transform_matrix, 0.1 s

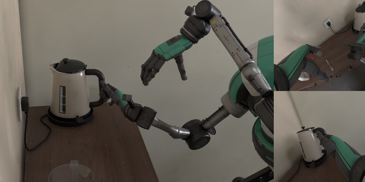R 676 -292 116, 83 -40 -40, -23 -89 40, 0, tips 64 95 80, 23 80 105, 5 85 111, -13 78 106, -32 69 91. L 522 17 356, 0 0 -100, -100 0 0, 96, tips 15 12 123, 21 -106 124, 4 -106 125, -13 -107 122, -28 -104 102. Camera 849 1132 893, -19 -87 -45, -98 20 4
right matrix: 0.513 -0.235 0.826 0.676 0.238 -0.885 -0.400 -0.292 0.825 0.402 -0.398 0.116; gripper: 0.000; thumb: 0.064 0.095 0.080; index: 0.023 0.080 0.105; middle: 0.005 0.085 0.111; ring: -0.013 0.078 0.106; little: -0.032 0.069 0.091
left matrix: 0.001 -1.000 -0.001 0.522 -1.000 -0.001 0.000 0.017 0.000 0.001 -1.000 0.356; gripper: 0.096; thumb: 0.015 0.012 0.123; index: 0.021 -0.106 0.124; middle: 0.004 -0.106 0.125; ring: -0.013 -0.107 0.122; little: -0.028 -0.104 0.102

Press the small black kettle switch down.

right matrix: 0.715 -0.154 0.682 0.709 0.219 -0.877 -0.427 -0.274 0.664 0.455 -0.594 0.104; index: 0.023 0.081 0.105; middle: 0.005 0.084 0.111; little: -0.032 0.069 0.092
left matrix: 0.001 -1.000 -0.001 0.522 -1.000 -0.001 0.000 0.016 0.000 0.001 -1.000 0.356
